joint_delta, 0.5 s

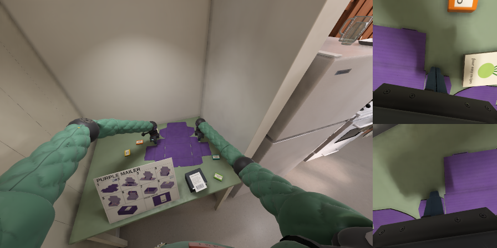R joints 41 13 -37 53 32 -83 -76, 923 -191 12, 0 -1 -100, -100 -10 0, 0. L joints 73 22 -119 55 97 -52 -59, 917 219 12, 0 1 -100, 100 -7 0, 0. Torso joints 928. Base. Head -5 41. Camera 152 -6 914, 74 -6 -67, -8 -100 0

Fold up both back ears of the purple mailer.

R443529510607448585575500 L533528440602357629707505 B500500500
